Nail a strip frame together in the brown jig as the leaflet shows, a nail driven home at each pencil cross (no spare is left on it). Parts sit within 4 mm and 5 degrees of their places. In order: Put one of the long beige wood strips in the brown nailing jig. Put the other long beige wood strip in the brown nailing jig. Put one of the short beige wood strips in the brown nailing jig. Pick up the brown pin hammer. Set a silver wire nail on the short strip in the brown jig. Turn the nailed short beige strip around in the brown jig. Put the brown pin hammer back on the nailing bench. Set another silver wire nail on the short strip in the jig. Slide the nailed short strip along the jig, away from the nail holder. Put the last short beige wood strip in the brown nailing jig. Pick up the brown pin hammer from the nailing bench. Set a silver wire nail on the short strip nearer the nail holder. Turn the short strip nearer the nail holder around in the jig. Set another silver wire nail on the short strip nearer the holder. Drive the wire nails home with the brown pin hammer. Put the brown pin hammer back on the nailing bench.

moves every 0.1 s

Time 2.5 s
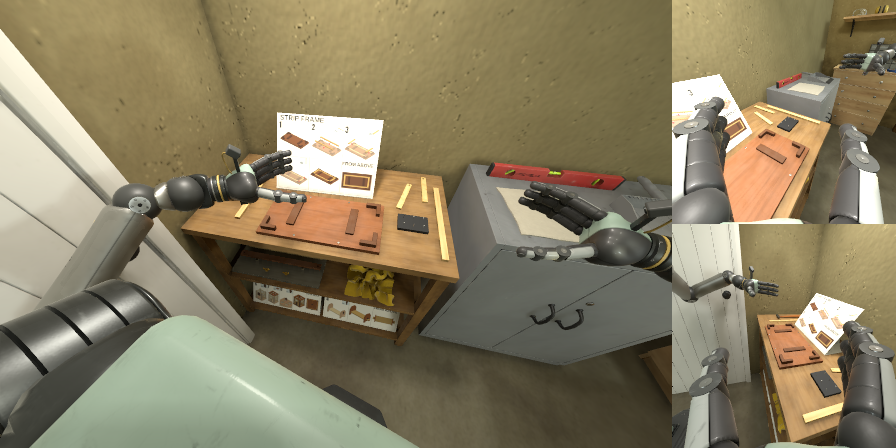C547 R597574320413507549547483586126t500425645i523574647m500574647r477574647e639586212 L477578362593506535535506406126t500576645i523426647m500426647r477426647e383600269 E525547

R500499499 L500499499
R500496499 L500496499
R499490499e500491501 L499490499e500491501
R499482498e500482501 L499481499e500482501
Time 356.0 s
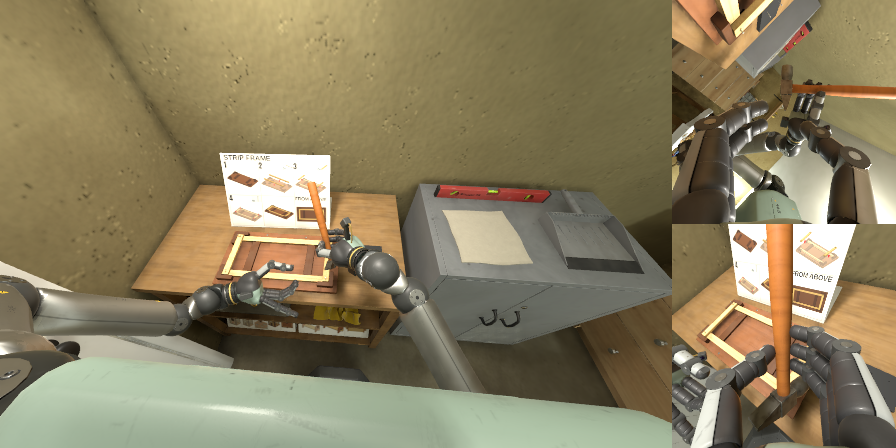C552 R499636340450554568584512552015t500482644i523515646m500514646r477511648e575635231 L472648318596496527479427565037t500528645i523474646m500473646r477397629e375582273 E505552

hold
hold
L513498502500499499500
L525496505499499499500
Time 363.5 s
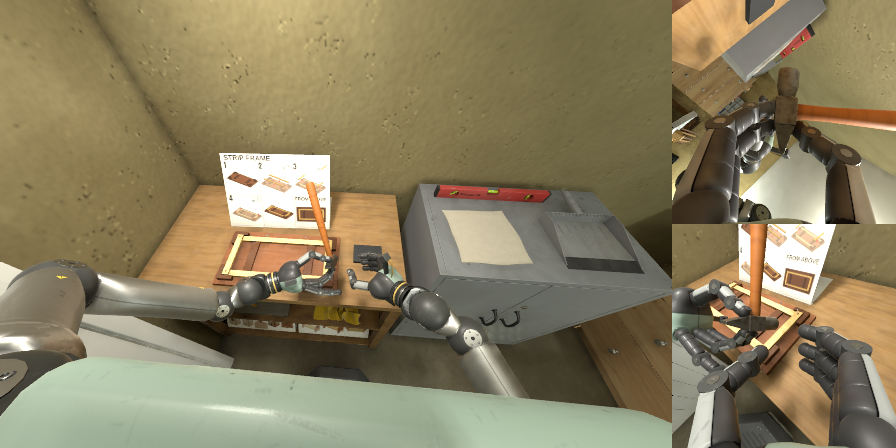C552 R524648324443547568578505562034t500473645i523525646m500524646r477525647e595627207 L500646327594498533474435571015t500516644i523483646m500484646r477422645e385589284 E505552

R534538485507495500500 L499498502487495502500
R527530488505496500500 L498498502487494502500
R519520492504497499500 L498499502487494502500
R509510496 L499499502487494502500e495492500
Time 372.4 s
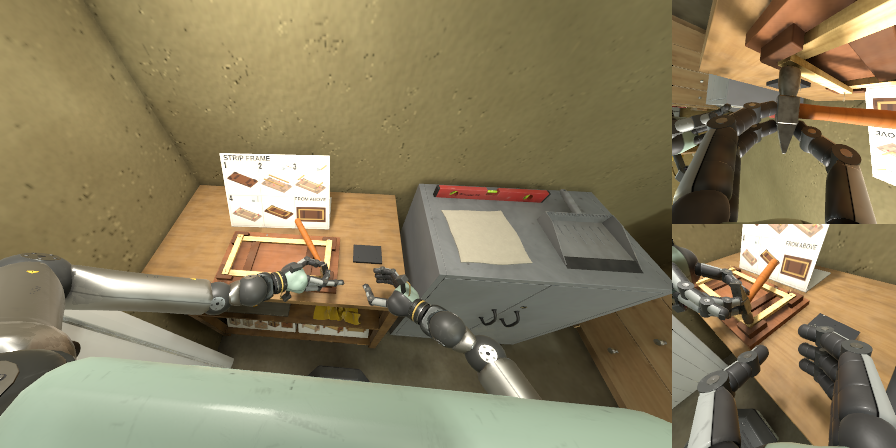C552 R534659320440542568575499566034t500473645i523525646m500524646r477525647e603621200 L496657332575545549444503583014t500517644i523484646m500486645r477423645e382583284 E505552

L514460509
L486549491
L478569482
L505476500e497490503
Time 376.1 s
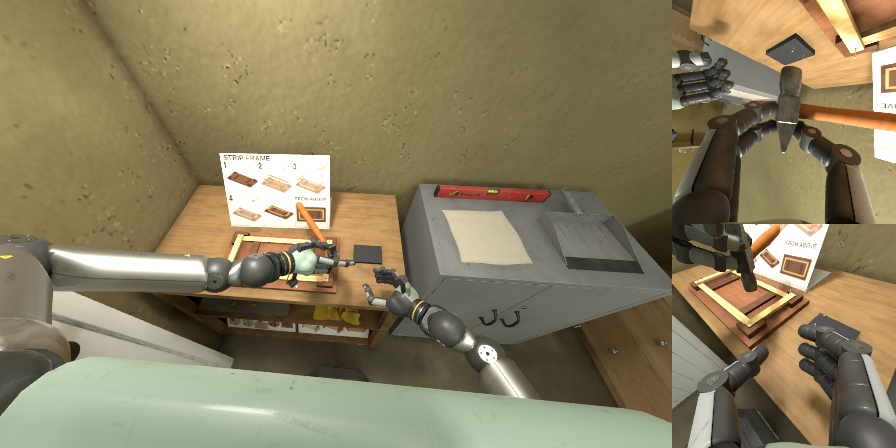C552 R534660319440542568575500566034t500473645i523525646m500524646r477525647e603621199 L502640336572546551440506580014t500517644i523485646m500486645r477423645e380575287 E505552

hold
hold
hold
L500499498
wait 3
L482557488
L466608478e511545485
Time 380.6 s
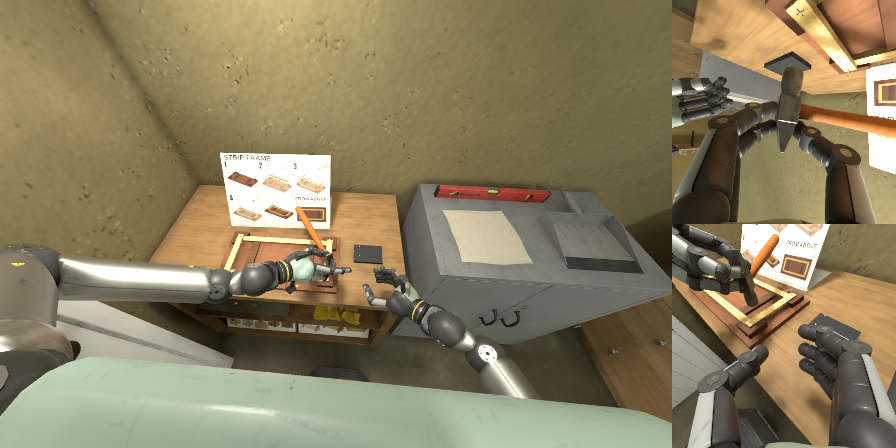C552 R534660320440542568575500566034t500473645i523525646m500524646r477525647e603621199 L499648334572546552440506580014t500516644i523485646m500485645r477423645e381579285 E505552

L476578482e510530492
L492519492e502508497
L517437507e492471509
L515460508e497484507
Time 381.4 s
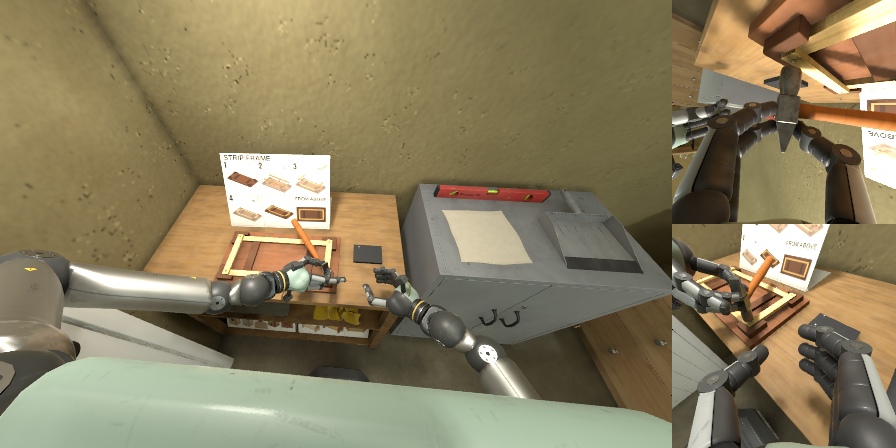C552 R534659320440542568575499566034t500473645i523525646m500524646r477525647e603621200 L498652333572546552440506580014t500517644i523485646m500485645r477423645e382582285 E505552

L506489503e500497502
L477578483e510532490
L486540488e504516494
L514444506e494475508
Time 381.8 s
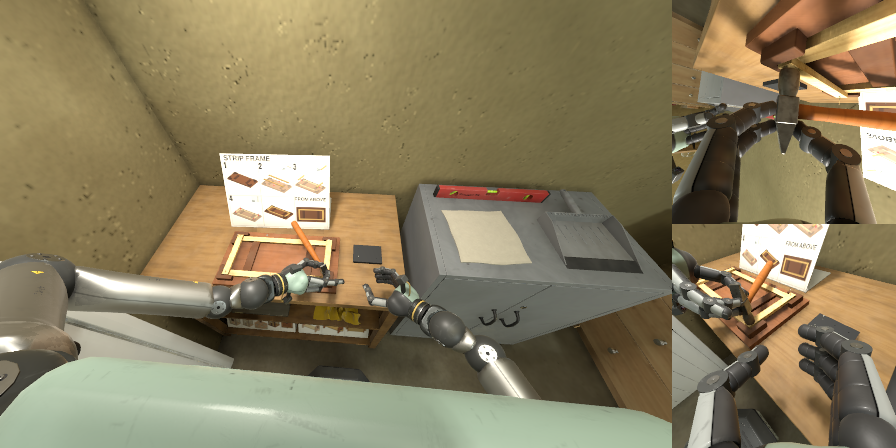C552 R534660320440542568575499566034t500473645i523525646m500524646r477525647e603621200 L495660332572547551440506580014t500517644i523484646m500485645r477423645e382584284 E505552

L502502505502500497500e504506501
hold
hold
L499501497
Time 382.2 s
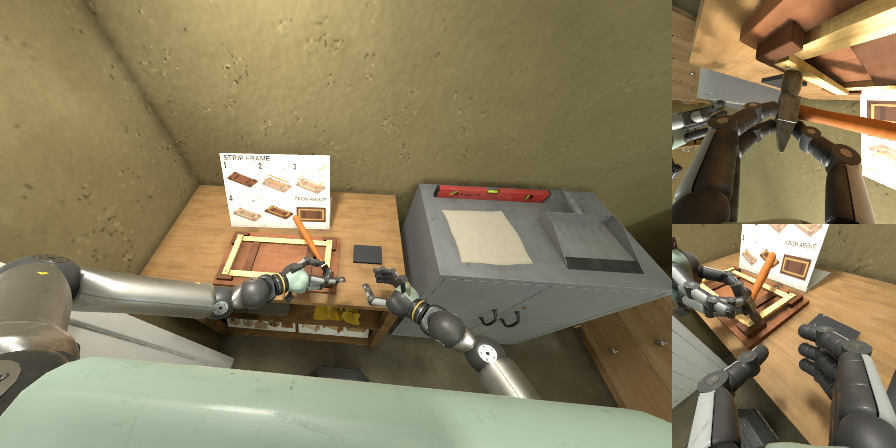C552 R534660320440542568575500566034t500473645i523525646m500524646r477525647e603621199 L496661333574541553440506580014t500516644i523486646m500485646r477423645e383585284 E505552

R500499499
L500501498
L501495500
L504486501499500502500
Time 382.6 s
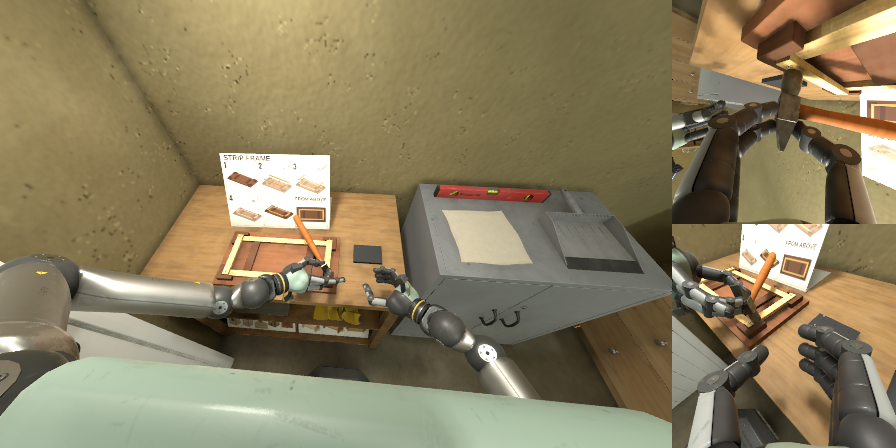C552 R534660320440542568575500566034t500473645i523525646m500524646r477525647e603621199 L496660333574543552440506580014t500516644i523486646m500485646r477423645e382585284 E505552

L508476502
L510470502500500501500
L510469502500500502500
L509469503499500502500
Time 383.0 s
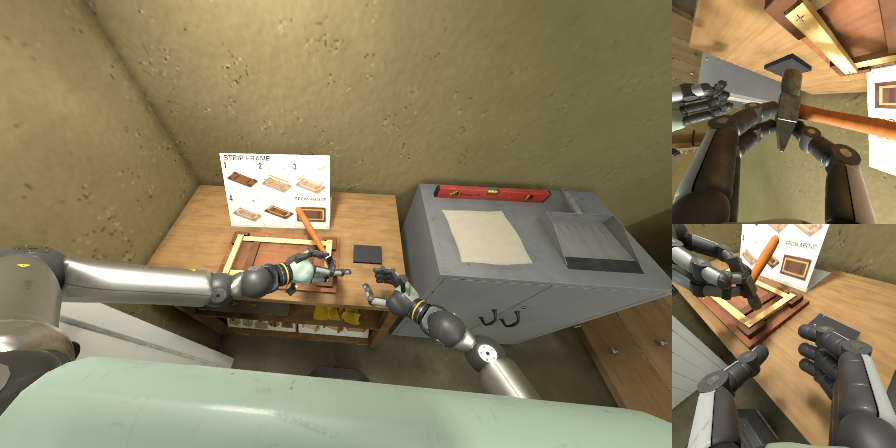C552 R534659320440542568575500566034t500473645i523525646m500524646r477525647e603621199 L500648334573545552440505579014t500516644i523486646m500485646r477423645e381580285 E505552

L508472503
L508476503500501501500e500487508
L506483501
L503491500
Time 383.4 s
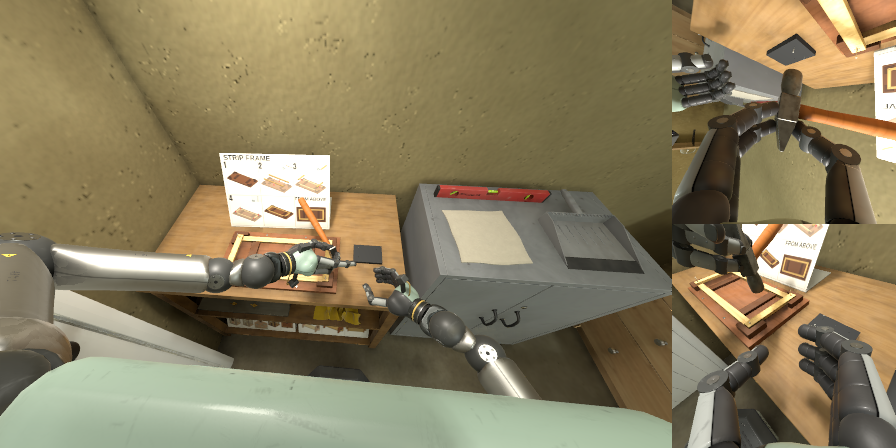C552 R534659320440542568575500566034t500473645i523525646m500524646r477525647e603621199 L502640335572546551440505580014t500516644i523486646m500485646r477423645e381575287 E505552

L500497499500500500500
hold
hold
Lr500503502
hold
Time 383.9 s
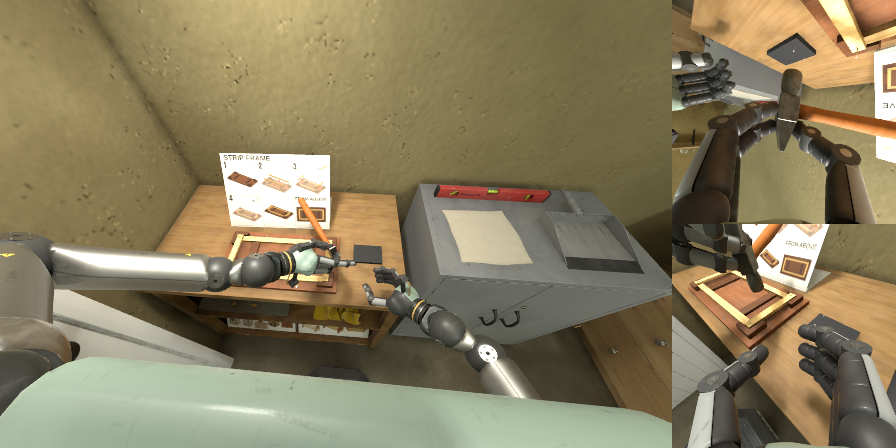C552 R534659320440542568575500566034t500473645i523525646m500524646r477525647e603621199 L502640335572546551440506580014t500516644i523486646m500485646r477423645e381575288 E505552

hold
hold
Lr500501500
hold
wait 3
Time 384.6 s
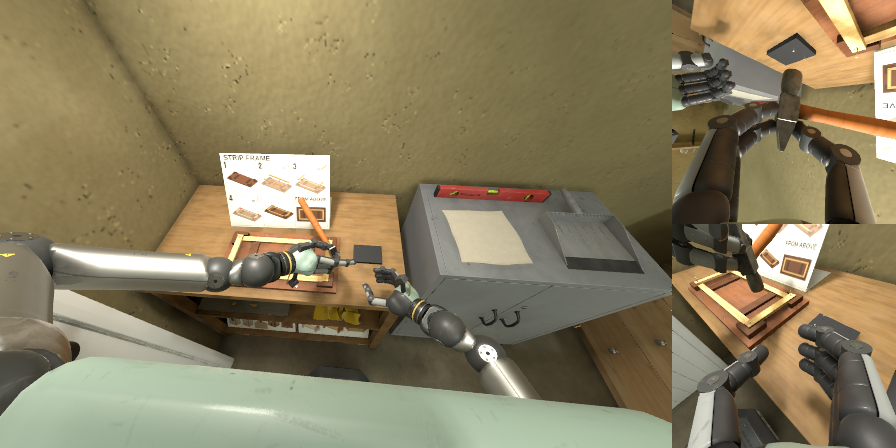C552 R534659320440542568575500566034t500473645i523525646m500524646r477525647e603621199 L502640335572546551440506580014t500516644i523486646m500485646r477426646e380575287 E505552

L500499501497498502500
L500500502494497504500
L501499503493498504500
L501500502493498503500
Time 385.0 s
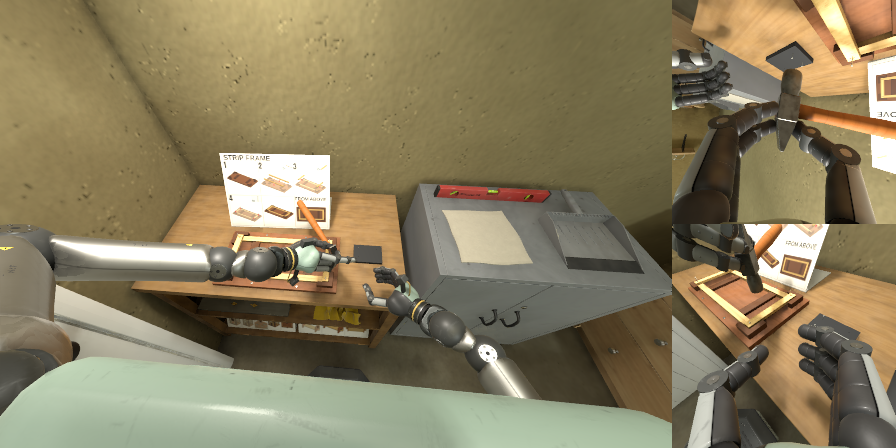C552 R534659320440542568575500566034t500473645i523525646m500524646r477525647e603621199 L502640337569554549437510577014t500516644i523486646m500485646r477426646e381573290 E505552

L500499501
hold
L499498498500500501500
hold
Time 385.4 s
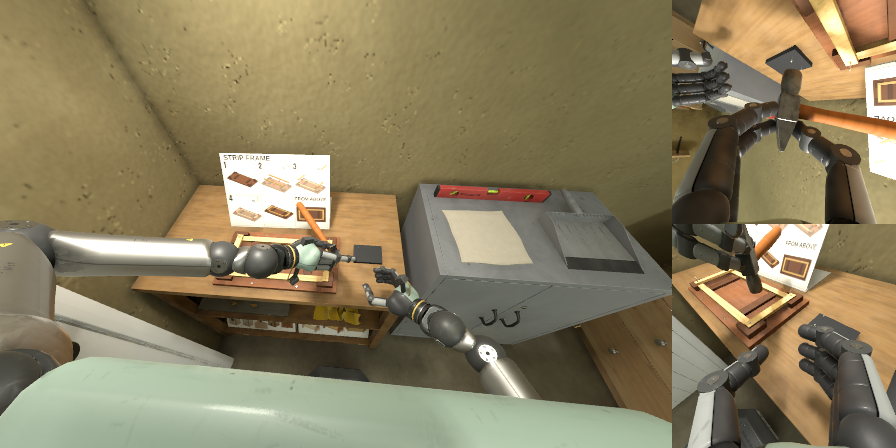C552 R534659319440542568575500566034t500473645i523525646m500524646r477525647e603621199 L502640337568556548436511576014t500516644i523486646m500485646r477426646e382571291 E505552

L500499499
L497509498
L482557488e501524489
L467602478e506544482
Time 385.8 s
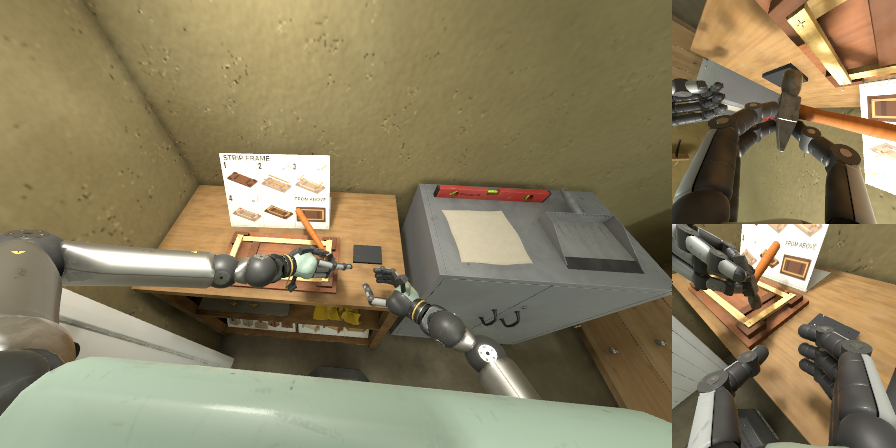C552 R534660319440542568575500566034t500473645i523525646m500524646r477525647e602621199 L497657334567557548436511576014t500516644i523486646m500485646r477426646e382576289 E505552

L484542488e503519492
L517441507e496473511
L517456507e499481510
L489542492e504519493
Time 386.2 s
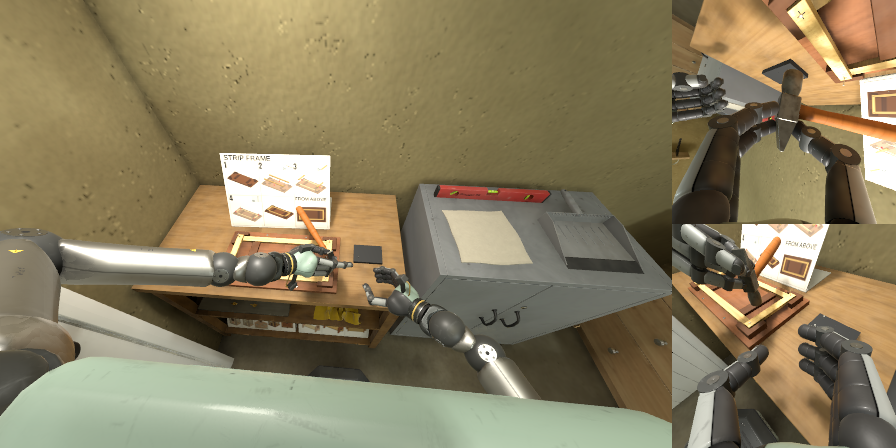C552 R534660320440542568575500566034t500473645i523525646m500524646r477525647e602621199 L499652335567556548436511576014t500516644i523486646m500485646r477426646e382575289 E505552

L478568483i500513495e504529488
L505476500e498491503
L518439507i500515494e498472513
L503499501e502502501
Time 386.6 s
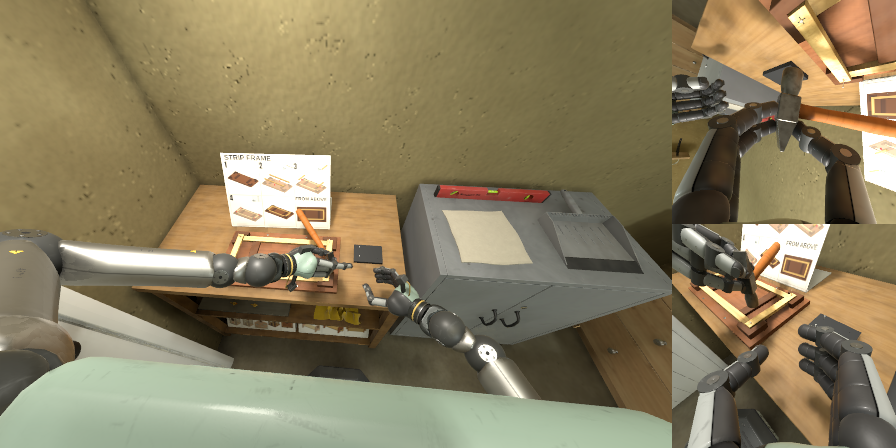C552 R534659320440542568575499566034t500473645i523525646m500524646r477525647e603621199 L500648336568555549437511577014t500516644i523485646m500485646r477426646e382575290 E505552

L477576484e506532488
L492521492e501509496
L517436507e496470512
L513467507e500488507
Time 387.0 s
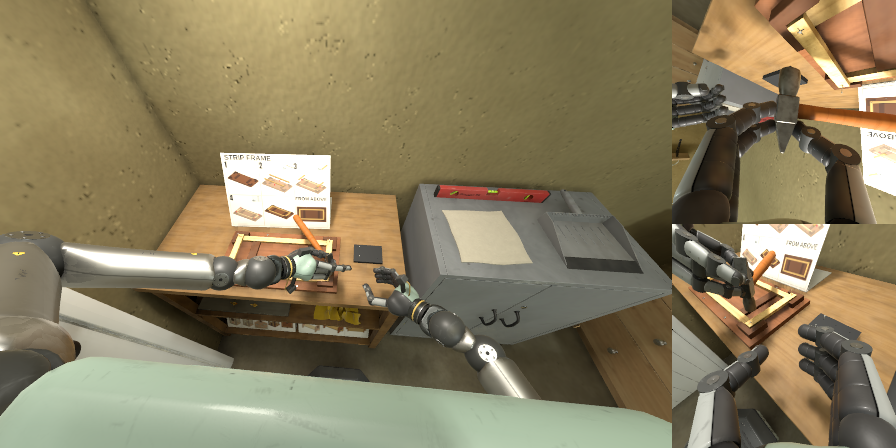C552 R534659320440542568575499566034t500473645i523525646m500524646r477525647e603621200 L501646337568554549437511577014t500516644i523484646m500484646r477426646e383576289 E505552

L482561488e505526490
L482555485i500513494e503524490
L512452505i500515494e497480507
L518446508
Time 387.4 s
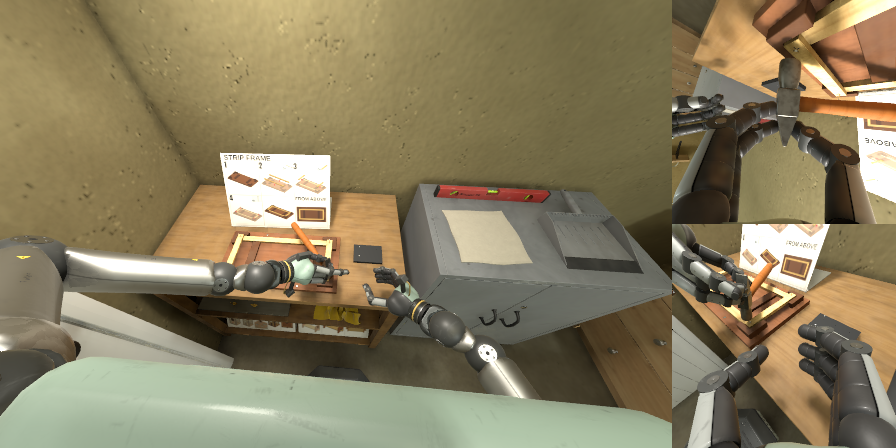C552 R534659320440542568575499566034t500473645i523525646m500524646r477525647e603621200 L500649336568555549436511576010t500515643i523484646m500488645r477426646e383578288 E505552

L495521497
L477572484i500512495e505531488
L498498496m500513494e500498501
L518438506i500514495m500515495e497471513
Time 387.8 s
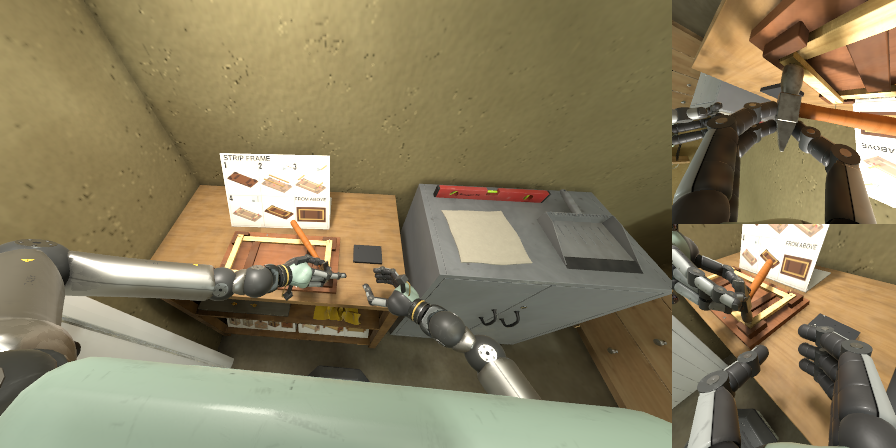C552 R534659320440542568575499566034t500473645i523525646m500524646r477525647e603621200 L498654334568556548436511576013t500516644i523485646m500485645r477426646e383579288 E505552

L509484504i500515494e501496504
L478572486e506530489
L486538489m500515494e502516493
L514444505e496474510
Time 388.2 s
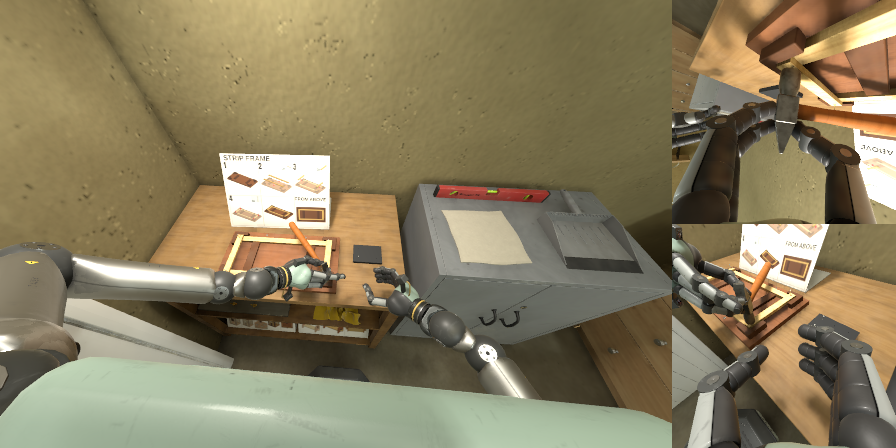C552 R534659320440542568575499566034t500473645i523525646m500524646r477525647e603621200 L496659334567556548436511576014t500516643i523484646m500484646r477426646e383580287 E505552

L526426512e499469516
L516453509
L504488500i500514494
hold
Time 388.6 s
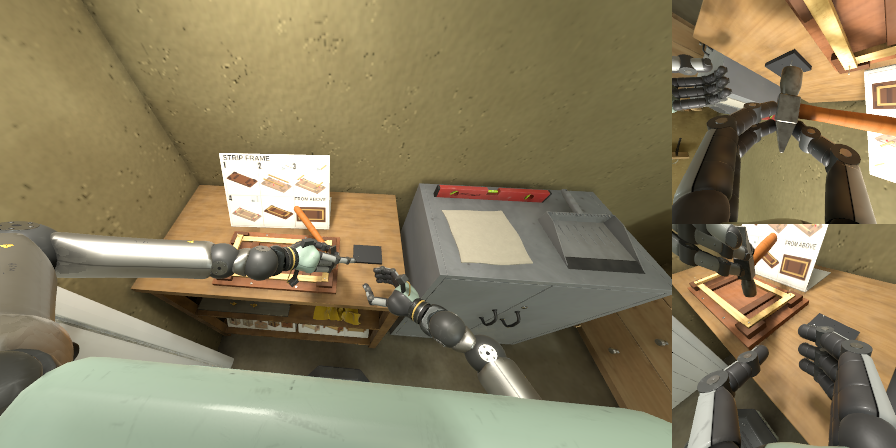C552 R534659319440542568575500566034t500473645i523525646m500524646r477525647e602621199 L502642336567556548436511576014t500516644i523485646m500485646r477426646e382572290 E505552

hold
hold
L500498500
hold
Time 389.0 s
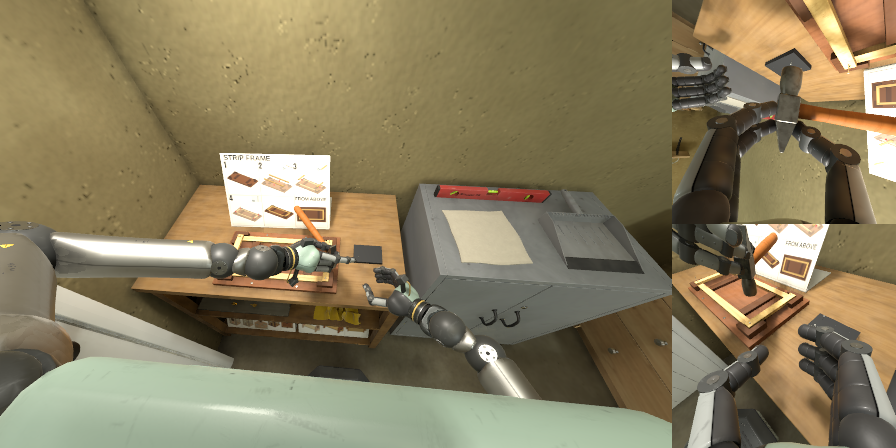C552 R534659320440542568575500566034t500473645i523525646m500524646r477525647e603621199 L502642337567556548436511576014t500516644i523485646m500485646r477426646e382572291 E505552

L500498500
hold
hold
L499498498504501497500
L499497497507501494500
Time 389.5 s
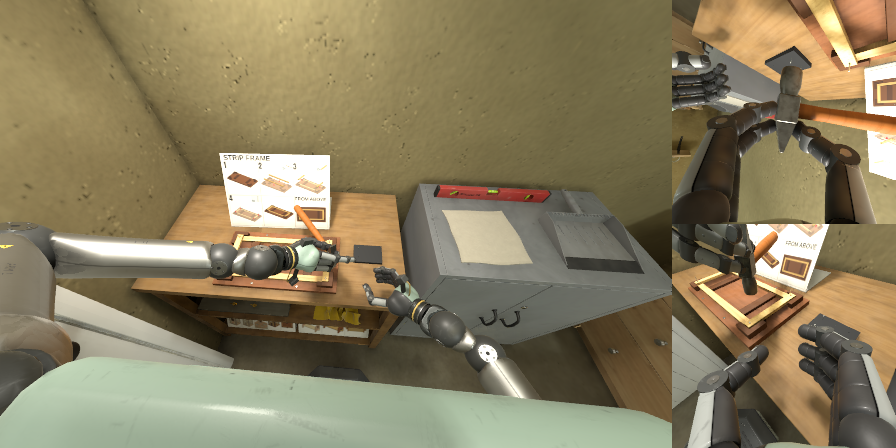C552 R534659319440542568575500566034t500473645i523525646m500524646r477525647e603621199 L502641337569554549437511577014t500516644i523485646m500485646r477426646e381573290 E505552

L498498497507501493500
L498497497506501494500
L499498498504501497500
hold
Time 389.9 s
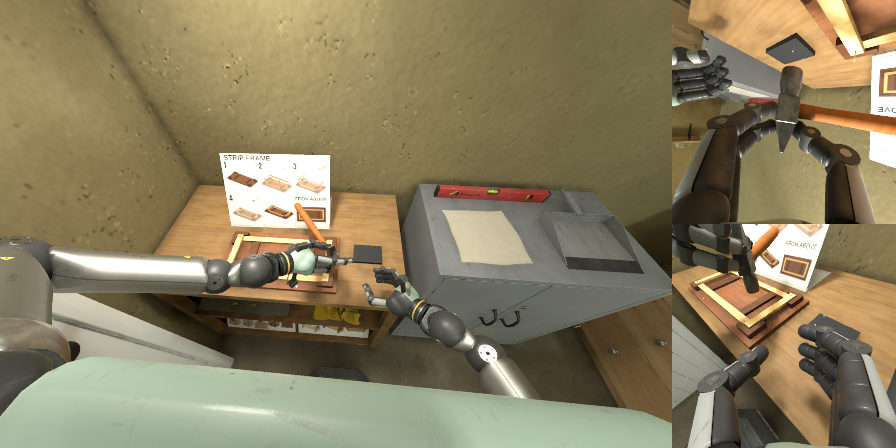C552 R534659320440542568575500566034t500473645i523525646m500524646r477525647e603621199 L501641336573544552439509579014t500516644i523485646m500485646r477426646e380576286 E505552

hold
hold
L482554489e505522493
L465606478e513544486
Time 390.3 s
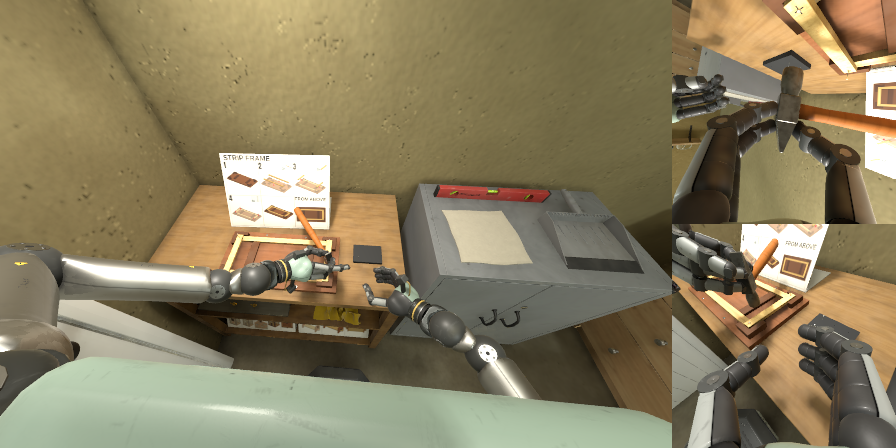C552 R534659320440542568575500566034t500473645i523525646m500524646r477525647e602621199 L496657334573545551439509579014t500516644i523485646m500485646r477426646e380579285 E505552

L481553485e506523492
L515450505e494478507
L521445508
L496520497
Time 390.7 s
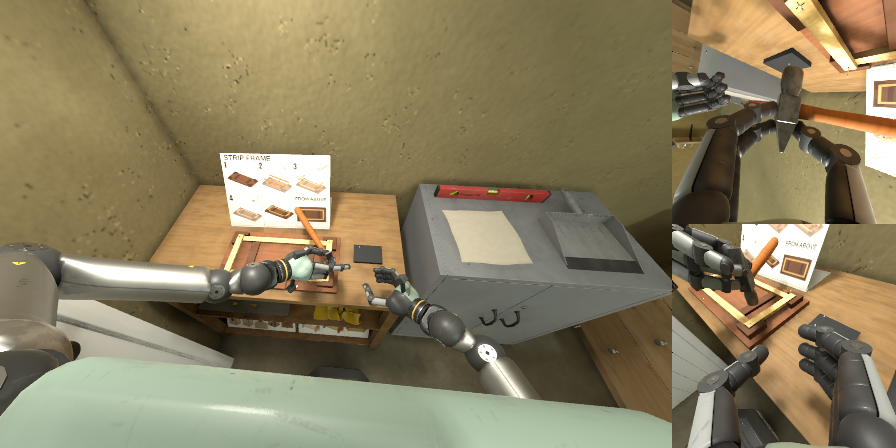C552 R534660320440542568575500566034t500473645i523525646m500524646r477525647e602621199 L498649335574543552439509579014t500516644i523485646m500485646r477426646e380579285 E505552

L475579482i500513495e510533490
L495509493e501503499
L519434507i500515494e493469511
L514466508e498488506
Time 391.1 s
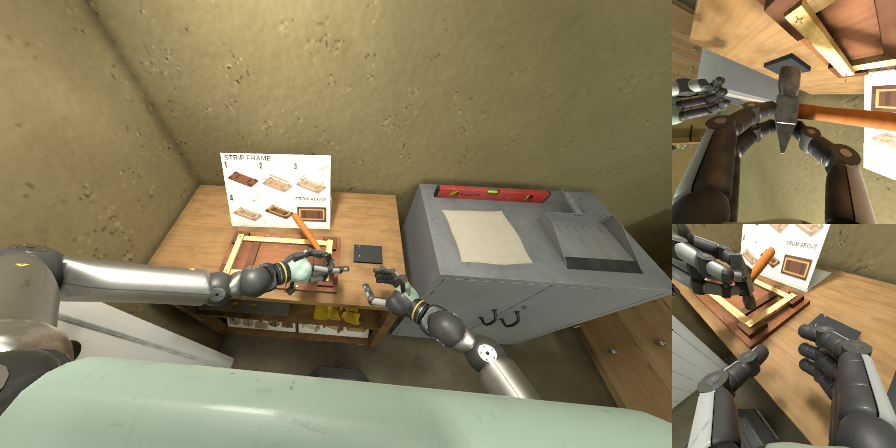C552 R534659320440542568575499566034t500473645i523525646m500524646r477525647e603621200 L500646337574542552439509579014t500516644i523484646m500484646r477426646e381579286 E505552

L482561488e509526493
L480562483500500500500
L508466502
L520438507
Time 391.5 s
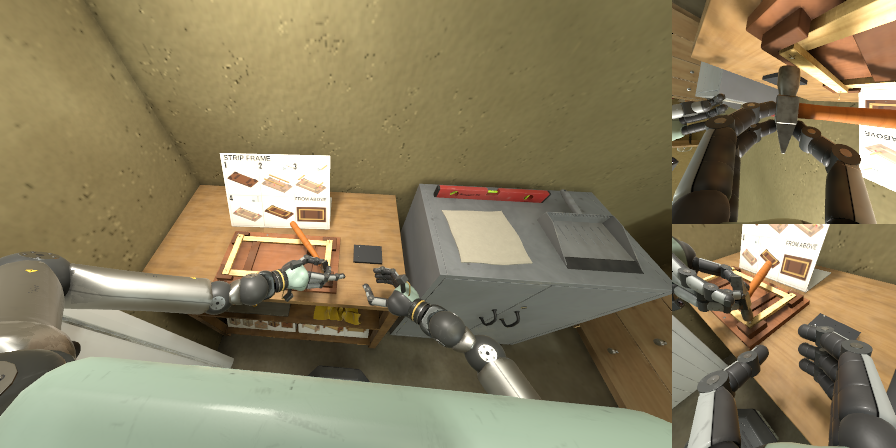C552 R534659320440542568575499566034t500473645i523525646m500524646r477525647e603621200 L498652335574543552439509579014t500516644i523484646m500485646r477426646e382582284 E505552

L503497502e502500503
L476578483e512531493
L489531490e504512496
L517440506e492472508
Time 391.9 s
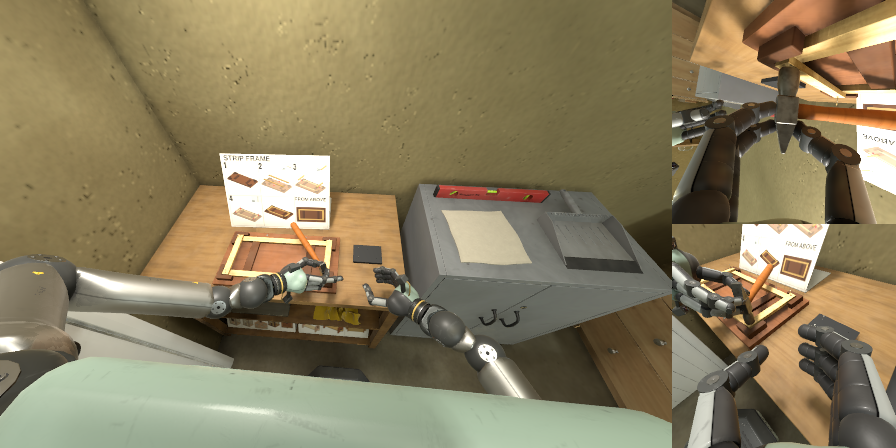C552 R534660320440542568575499566034t500473645i523525646m500524646r477525647e603621200 L495659333573544552439509579014t500516644i523484646m500485646r477426646e382584284 E505552

L517454508
L489538493
L477573482
L501488498e499494502
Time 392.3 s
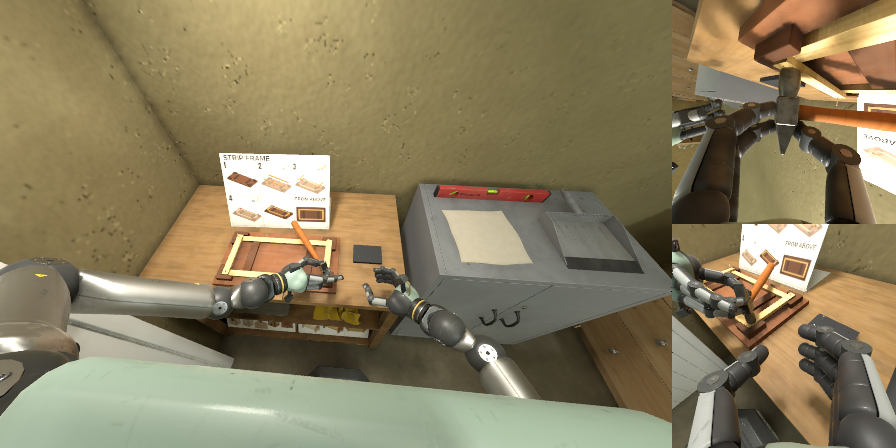C552 R534659320440542568575499566034t500473645i523525646m500524646r477525647e603621200 L494662334574542553439509579014t500517644i523484645m500485646r477426646e382586283 E505552

L520435508e493468513
L509481506e500493505
L479571485e510530491
L484546486e505520493
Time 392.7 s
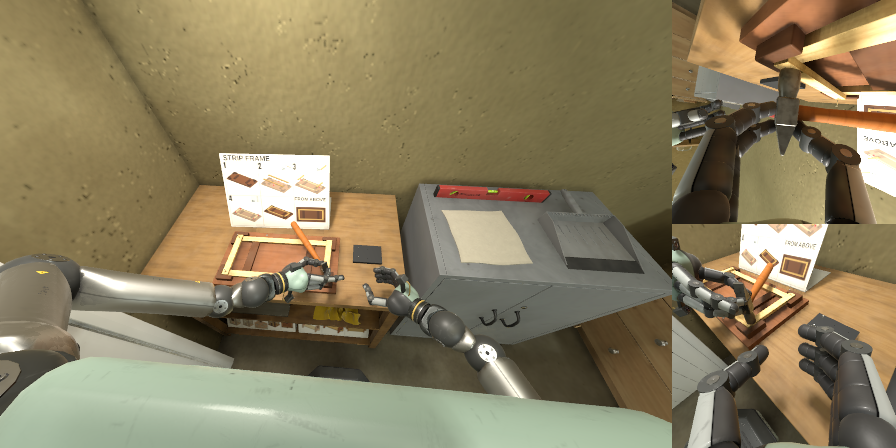C552 R534660320440542568575500566034t500473645i523525646m500524646r477525647e602621199 L495662334575540553439509579015t500516644i523484645m500484646r477426646e382585284 E505552

L513450504e493478506
L519445508
L495518498
L475578482e510533490
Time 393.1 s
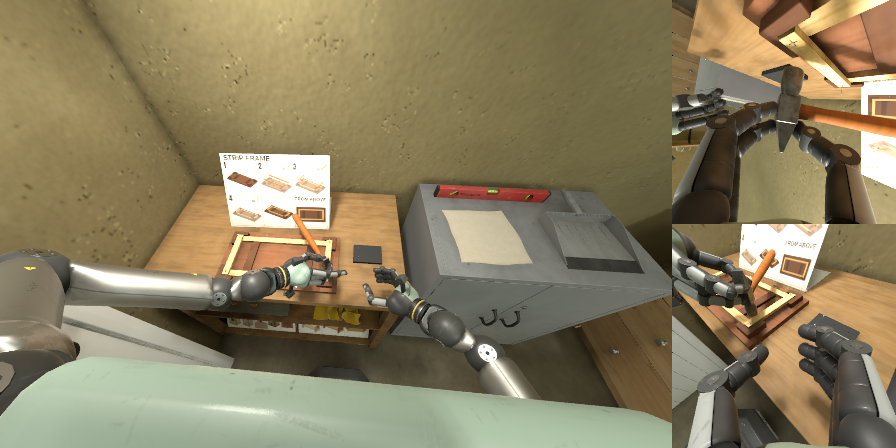C552 R534660320440542568575500566034t500473645i523525646m500524646r477525647e602621199 L494661333573544552439509578014t500516644i523485645m500485646r477426646e381582284 E505552

L495509494e501504499
L520435507e492469511
L514466507e498487506
L483557489e508524493
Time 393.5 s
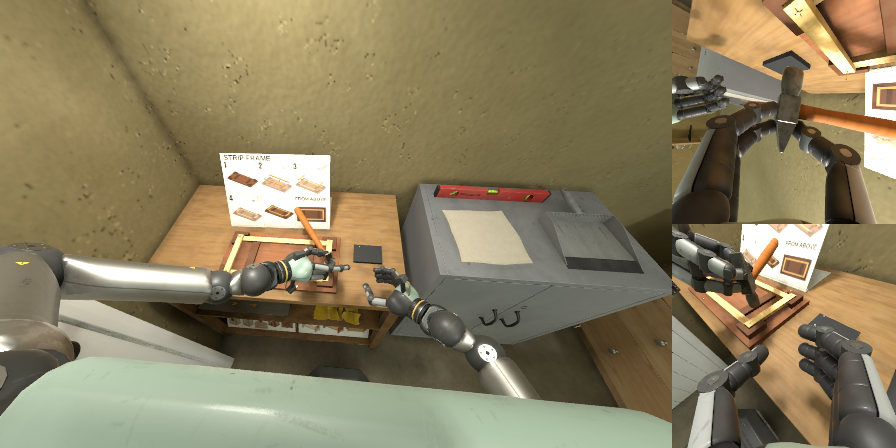C552 R534660320440542568575500566034t500473645i523525646m500524646r477525647e602621199 L497654334573544552439509579014t500516644i523485645m500485646r477426646e381579285 E505552

L480562484i500513495
L508465503
L520438507
L503496502e502500502
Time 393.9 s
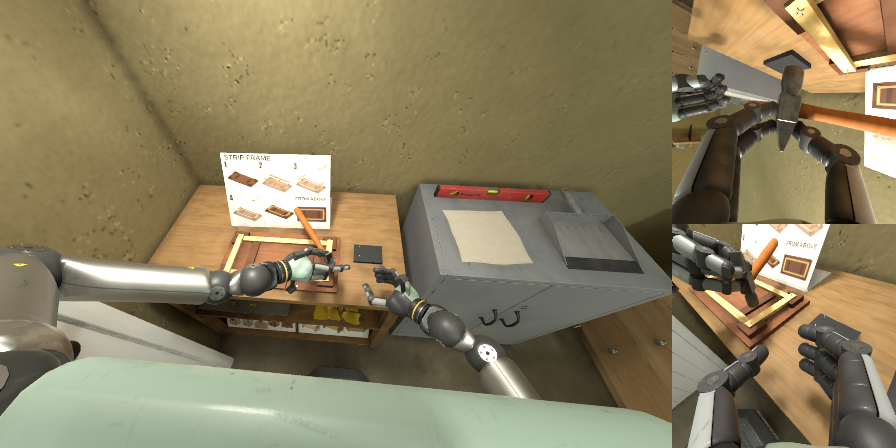C552 R534659320440542568575500566034t500473645i523525646m500524646r477525647e603621199 L499648336574543552439509579013t500516644i523485645m500485645r477426646e381579285 E505552

L476578483e512531492
L489530491e504512496
L517441507e492472509
R500500501 L502502504502500497500e504507501
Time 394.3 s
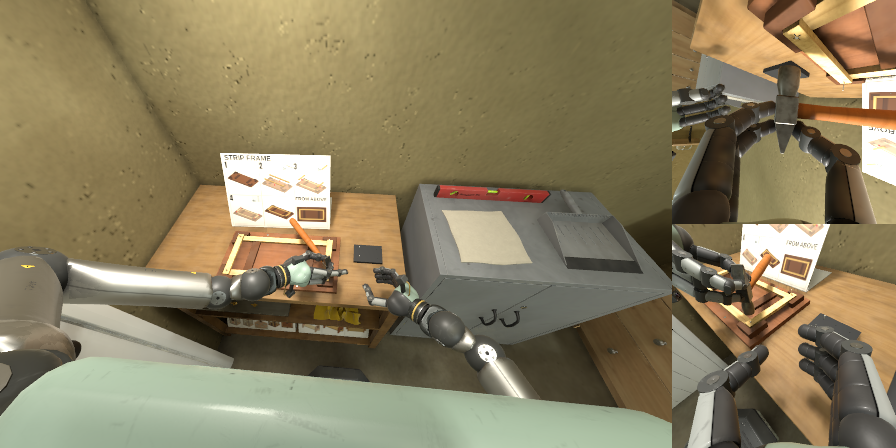C552 R534659320440542568575499566034t500473645i523525646m500524646r477525647e603621200 L499648337575541553439509579014t500516644i523484646m500484646r477426646e382581285 E505552

L491533498
hold
hold
hold
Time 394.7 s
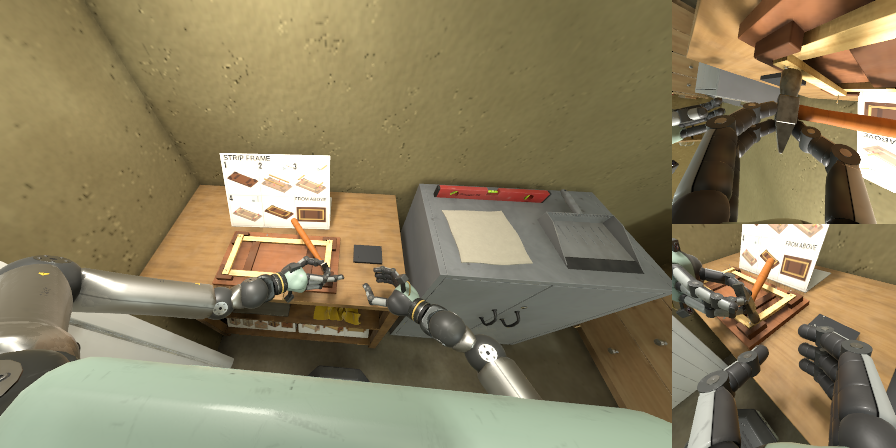C552 R534659320440542568575499566034t500473645i523525646m500524646r477525647e603621200 L495661334575539553439509579015t500516644i523485646m500484646r477426646e383585284 E505552

L503491500
L506480502500500501500
L509470504500500501500
L510469503
